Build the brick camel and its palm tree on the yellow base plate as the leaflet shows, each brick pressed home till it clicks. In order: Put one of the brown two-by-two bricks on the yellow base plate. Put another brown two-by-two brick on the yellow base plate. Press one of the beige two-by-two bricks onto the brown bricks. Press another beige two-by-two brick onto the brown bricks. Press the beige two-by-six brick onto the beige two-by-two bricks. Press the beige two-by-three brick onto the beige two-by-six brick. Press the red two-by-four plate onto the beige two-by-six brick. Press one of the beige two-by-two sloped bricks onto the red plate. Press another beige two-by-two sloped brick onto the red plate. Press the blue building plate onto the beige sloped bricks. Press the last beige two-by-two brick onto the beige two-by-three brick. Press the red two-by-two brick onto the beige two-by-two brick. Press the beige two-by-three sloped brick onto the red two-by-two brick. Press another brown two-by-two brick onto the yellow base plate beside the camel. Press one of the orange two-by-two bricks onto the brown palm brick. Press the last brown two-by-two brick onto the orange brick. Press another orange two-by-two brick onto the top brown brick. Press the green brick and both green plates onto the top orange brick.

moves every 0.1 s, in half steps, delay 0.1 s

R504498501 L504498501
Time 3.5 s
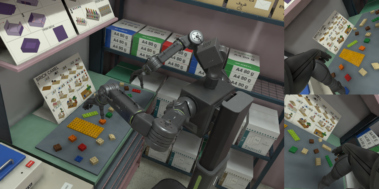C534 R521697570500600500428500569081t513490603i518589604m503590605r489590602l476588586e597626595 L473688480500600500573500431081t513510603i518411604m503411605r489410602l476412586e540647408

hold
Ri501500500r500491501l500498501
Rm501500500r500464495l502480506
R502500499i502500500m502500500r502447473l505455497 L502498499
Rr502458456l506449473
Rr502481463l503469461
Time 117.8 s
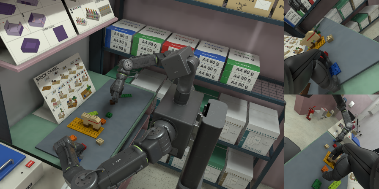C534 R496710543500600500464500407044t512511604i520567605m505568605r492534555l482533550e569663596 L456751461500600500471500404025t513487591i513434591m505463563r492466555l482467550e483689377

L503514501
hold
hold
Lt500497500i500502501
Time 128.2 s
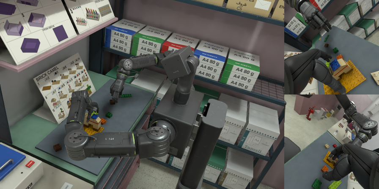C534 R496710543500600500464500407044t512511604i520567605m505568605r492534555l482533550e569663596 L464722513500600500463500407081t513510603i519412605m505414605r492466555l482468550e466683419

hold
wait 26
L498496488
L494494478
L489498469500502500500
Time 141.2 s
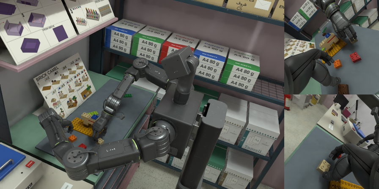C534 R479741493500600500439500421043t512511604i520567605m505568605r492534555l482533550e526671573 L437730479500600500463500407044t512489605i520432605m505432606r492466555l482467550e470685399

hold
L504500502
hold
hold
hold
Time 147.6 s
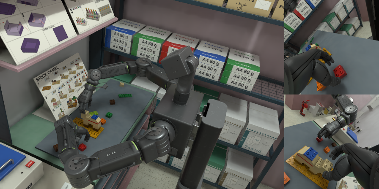C534 R455722526500600500462500407044t513511604i519568605m506568605r492534550l481534545e529671576 L457741479500600500441500419044t512489605i520432605m505432606r492466555l482467550e473690395

R620492524r500500502l501499503e589488564
R632514526e600496563
R634526525r500500502e603504556
R623536522r500500502l500500501e596510544
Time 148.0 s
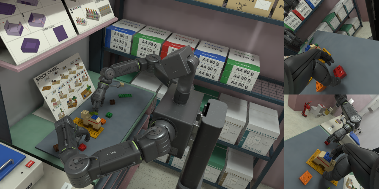C534 R474721530499600500462500407044t513511604i519568605m506568605r492534553l482532549e543668587 L458741479500600500441500419044t512489605i520432605m505432606r492466555l482467550e473690395

R606540520
R577540514r500500502
R548536507r500500501
R524526502
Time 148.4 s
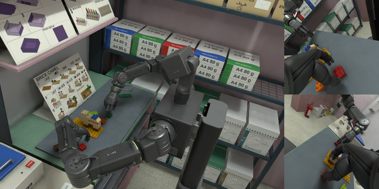C534 R490727533499600500462499407044t513511604i519568605m506568605r492534555l482533550e558670594 L458741479500600500441500419044t512489605i520432605m505432606r492466555l482467550e473690395

hold
hold
hold
hold
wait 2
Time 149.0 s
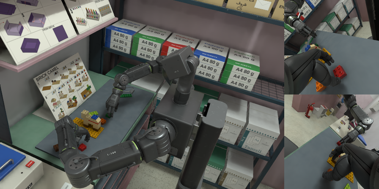C534 R492730533500600500462500407044t513511604i519568605m506568605r492534555l482533550e560672594 L458741479500600500441500419044t512489605i520432605m505432606r492466555l482467550e473690395

L501500497
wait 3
L502514499
L500528500t500497500i500503500m500503500
L500536500t500491500i500508500m500505500
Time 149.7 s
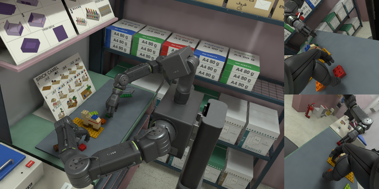C534 R492730533500600500462500407044t513511604i519568605m506568605r492534555l482533550e560672594 L458742479500600500442500419044t512489605i520432605m505432606r492466555l482467550e473690395

L500532500t500493500m500505500
L502522499i500505500m500505500
L502512499500500500500t500496500i500504500m500506500
L502506499t501493498i500504499m500504498
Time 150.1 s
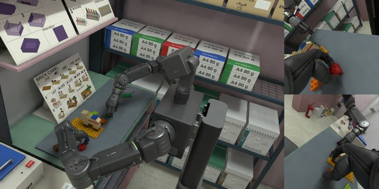C534 R492730533500600500462500407044t513511604i519568605m506568605r492534555l482533550e560672594 L457747479500600500442500419031t513482605i520440605m505438606r492466555l482467550e473693396

Lt502476493i499512497m500510496r500500498l500500498
Lt504463483i498519493m499517492
L502500499t505460480i497521492m499519492r500500497
L503486501i497522492m499520492l501500498
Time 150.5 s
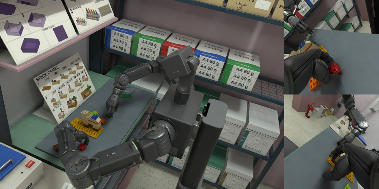C534 R492730533500600500462500407044t513511604i519568605m506568605r492534555l482533550e560672594 L457748479500600500441500419025t512479604i520442605m505441604r492467554l482467548e473693396

L501470506t505462482i498521493m500519493r500500498
L499446526500496500500t504466485i499519494m501517494r500500498l501500498
L497428548500494500500t503472489i499515495m501513495r500500498l500500498
L496416574500490500500t502479493i498512497m500510497r500500498
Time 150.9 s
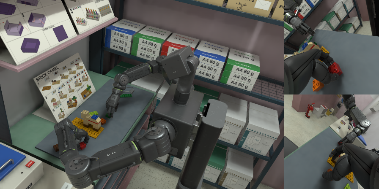C534 R492730533500600500462500407044t513511604i519568605m506568605r492534555l482533550e560672594 L457744481500600500442500419025t512479604i520442605m505441605r492467551l483467546e472692397

L492410592500486500500t502485496i499509498m500507498r500500498l500500498e471464574
L491412606500484500500t501488497i499507498m500505498r500499498e471460590
L491416613500482500500t501490498i499506499m500504499l500499499
L492424620500482500500t501491498i499505499r500499499l500499499
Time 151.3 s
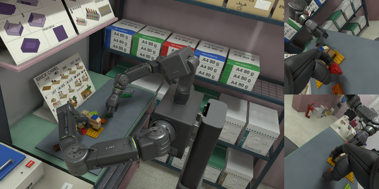C534 R492730533500600500462500407044t513511604i519568605m506568605r492534555l482533550e560672594 L455730495501600500448500415027t513480604i520441605m505441605r492467549l482467544e468686408

L492432620501480502500t501485496i499508498m500506498r500499499
L493450617501482502500t502476493i499512497m500511497l500499500
L493470605501484502500t503470489i498516496m499514495r500499499l500499500
L496498574501488502500t504469487i498517495m499515494
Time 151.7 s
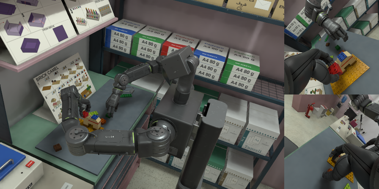C534 R492730533500600500462500407044t513511604i519568605m506568605r492534555l482533550e560672594 L453718515501600499457500410027t512480604i520441605m506441605r492465548l482466543e465681426

L497520539t503470488i498516495m499514494r499499499
L500522512t503473490i499515495m500513495
L500514500t502477492i499513496m500511496
Lt502481494i499510497m500508497l500500499
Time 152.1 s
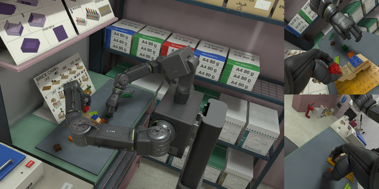C534 R492730534500600500462500407044t513511604i519568605m506568605r492534555l482533550e560672594 L452720525501600499462499408026t512480604i520442605m505441605r491464547l482465543e466681435

Lt501485496i499508498m500506498
R502500499 Lt501488497i499506498m500505498
Lt501489498i499506499m500505499
L501500497502496499500t501486497i499508498m499506498e499494498
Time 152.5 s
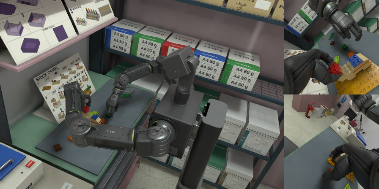C534 R492730534500600500462500407044t513511604i519568605m506568605r492534555l482533550e560672594 L453720525500600499462500408027t512480604i520441605m506440605r491464547l481465542e466681435

L501502497502492499500t502479494i499511497m499510497l501500501
L501504497500492500500t503474491i499514496m499512496
L501504497500494500500m500512496
L501504497t503473491i498514496m500512496
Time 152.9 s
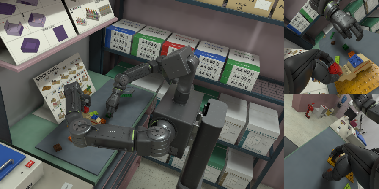C534 R492730534500600500462500407044t513511604i519568605m506568605r492534555l482533550e560672594 L452721525501600500465500406026t512480604i520442605m505441605r491464547l482465543e466680434

L501506497t503474491i498514496
L502508496t503476492
L502512496t502478493i499512497m500510497
L501516497t502480494i499511497m500509497
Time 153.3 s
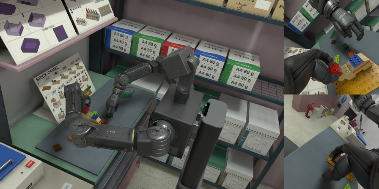C534 R492730534500600500462500407044t513511604i519568605m506568605r492534555l482533550e560672594 L452722525501600500466500406026t512480604i520442605m505441605r491464547l482465543e466681434

L501520497t502481495i499510498
L501522497t502482495m499508498
hold
hold
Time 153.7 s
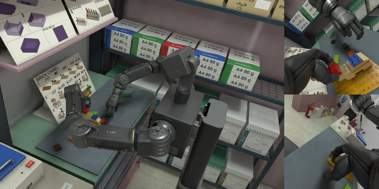C534 R492730533500600500462500407044t513511604i519568605m506568605r492534555l482533550e560672594 L452723525501600500466501406026t512480604i520442605m505441605r491464547l482465543e466682434

Lt503476493i499512497m500510497
Lt504472490i498515496m500512496
Lt504470489m500513495
R501498502 L501512497t503477493i499512497m500510497
R501500513500504500500 L501508497t501492498i500504499m500503499
R502500531500510500500 L501506497t500501500i500499500m500499500
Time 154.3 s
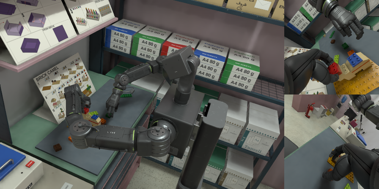C534 R492730534500600500462500407044t513511604i519568605m506568605r492534555l482533550e561672594 L452723525501600500466501406026t512480604i520442605m505441605r491464547l482465543e466682434

R504502555500518500500 L501502497t500501500i500499500m500499500
R506502579500526500500 L501496497t500502500i500498500m500498500
R508504603500534500500 L501490497t500502500i500498500m500498500
R511504620502538499500 L502486496t500505500i500494500m500494500r500501501l500501501
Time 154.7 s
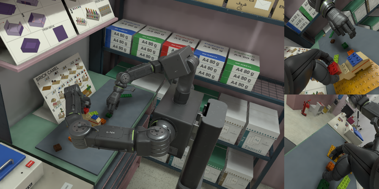C534 R492730542500600499454499411044t513511604i519568605m506568605r492534555l482533550e566672596 L452724525501600500466500406030t512483604i520440605m505439605r491464547l482465543e466682434

R511506629502542499500 L503476498t500506500i500493500m500494500r501502503l500500502
R509506633502542499500e556496505 L500462496500498500500t501505500i500495500r500501505l500501504
R510508635502544499500 L494446485500494500500l500501502
R510508635502544499500 L487442468500486500500r500500502l501502503
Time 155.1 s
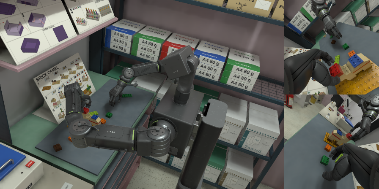C534 R494731563500600499435500424044t513511604i519568605m506568605r492534555l482533550e578673597 L452720525501600500466500406042t512488604i520433605m505433605r492466550l482465545e466680434

R510506635502544499500 L476462445500474500500r500500502l501501503
R509506633502544499500 L465490423500462500500l501501502e495490418
R509506633501544502500 L458516409500456500500r500500502l500500502e500500403
R509508633503544501500 L455532404500454500500r500500502e505504403
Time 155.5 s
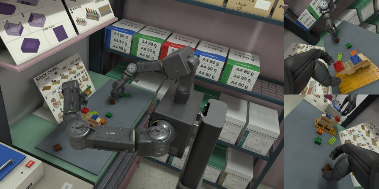C534 R495733590501600499416500446044t513511604i519568605m506568605r492534555l482533550e585673597 L448714516500600500482500402044t513489604i520433605m505432605r491466553l482467549e465677421

R509510633503544501500 L455542404500454500500e509506407
R510510635502544499500 L455548404500452500500e514512411
R510510635502544499500 L456550406500452500500
R509510633502544499500 L457554405500452500500
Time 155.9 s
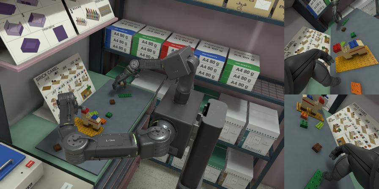C534 R496735610500600499406500466044t513511604i519568605m506568605r492534555l482533550e585673597 L441720502500600500507500400044t513489604i520433605m505432605r491466555l482467550e466678409

R509512633503544501500 L456558403500454500500
R508514631503542501500e444512499 L457562405500454500500
R506516621503540501500e436514497 L459562411500456500500
R505516605504534500500e430514494 L463560422500460500500
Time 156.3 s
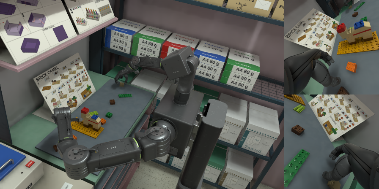C534 R498737633500600498400500491044t513511604i519568605m506568605r492534555l482533550e580675597 L433730486500600500534500406044t513489604i520433605m505432605r491466555l482467550e471681395

R504518576504526500500e439518493 L474554441500472500500
R502522547502516499500e450522489 L484544463500482500500
R501516522502508499500 L494528481
R499510507
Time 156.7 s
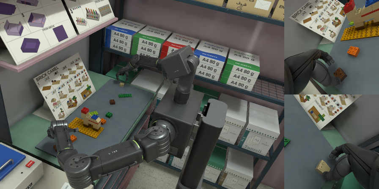C534 R498740648500600499400500508044t513511604i519568605m506568605r492534555l482533550e570678596 L428739475500600501551500414044t513489604i520433605m505432605r491466555l482467550e474684389

hold
L502500496
hold
hold
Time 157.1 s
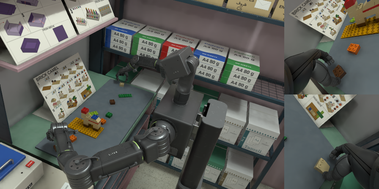C534 R498742649501600499400501509044t513511604i519568605m506568605r492534555l482533550e568679596 L427741474500600501552500415044t513489604i520433605m505432605r491466555l482467550e474685389

L502500499
hold
R502496495
R501496493
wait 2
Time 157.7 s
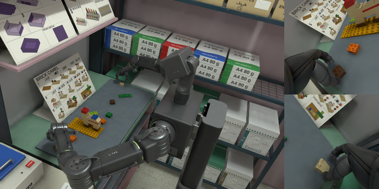C534 R498742649501600499400501509044t513511604i519568605m506568605r492534555l482533550e569679596 L427741474500600500552500415044t513489604i520433605m505432605r491466555l482467550e474685389

R501498497
hold
hold
R505512488501496502500
R507526480501490502500t500503500i500497500m500497500
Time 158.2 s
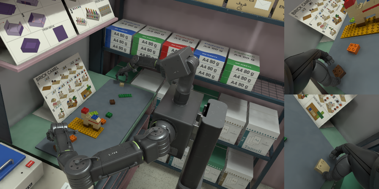C534 R498742649501600499400501509044t513511604i519568605m506568605r492534555l482533550e569679596 L427741474500600500552500415044t513489604i520433605m505432605r491466555l482467550e474685389

R507534480501490502500t500508500i500492500m500492500
R504530486t500505500i500498500m500498500
R502522495t501518496i500492499m499492498r500500498l500500499
R501512497t500502500i500496500m500496500r500499500l500500501
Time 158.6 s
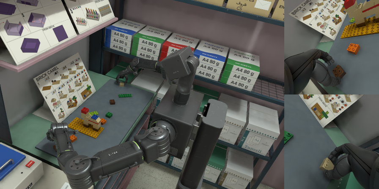C534 R498747647500600500400500504034t513517604i519563605m506563605r492534555l482533550e570681596 L428741474500600500552500415044t513489604i520433605m505432605r491466555l482467550e474685389

Rt500497500i500499500m500499500r500500501l500500501
R502504496t501514497i499494499m500494499r500501500l501500500
Rt503532488i499486496m499487495r500500498l501500498
R502500496t505541480i498479493m499481492
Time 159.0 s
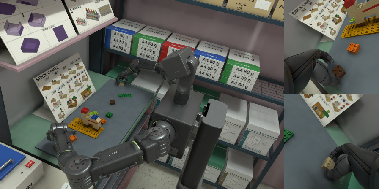C534 R498748646500600500400500504029t513519604i519560605m505560605r492534555l482533550e569682595 L427741474500600500552500415044t513489604i520433605m505432605r491466555l482467550e474685389

R501488493t505539480m499481491r500500498l501500498
R497476486500496500500t505539479i498477492m500479490r500500498l501500498
R487466461500490500500t505537482i498478493m500480492r500500498
R478460437500482500500t504533485i498482495m499483494r500500498l500500498
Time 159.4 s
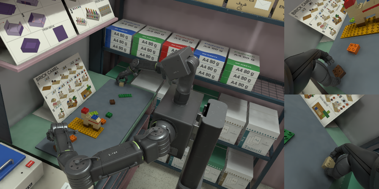C534 R498746645500600500400500503025t513522604i520560605m506560604r492534552l483533547e571680596 L427741474500600500552500415044t513489604i520433605m505432605r491466555l482467550e474685389

R469458409500474500500t503528488i498485496m498486495r500500498l500500498
R461456391500468500500t503523492i499488497m499489496r500500498l500500498e518470504
R455456381500466500500t502518495i499490498m500491498r500500498e508470502
R455458376500464500500t502515496i499492498m500492498r500501498l500501499
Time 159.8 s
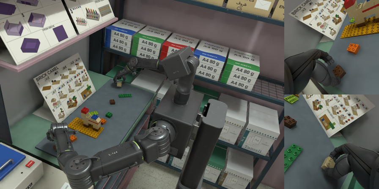C534 R493741633500600500400500491026t512521604i520560605m505560605r492533550l483533545e575677597 L428741474500600500552500415044t513489604i520433605m505432605r491466555l482467550e474685389

R454458374498464501500t501514496l500501499
R454460374498464501500i499493499m500493498
R454460374498464501500t502517495i499492498m500492497r499501499l500501499
R454462374498464501500t502524492i499488497m499488496e464486497
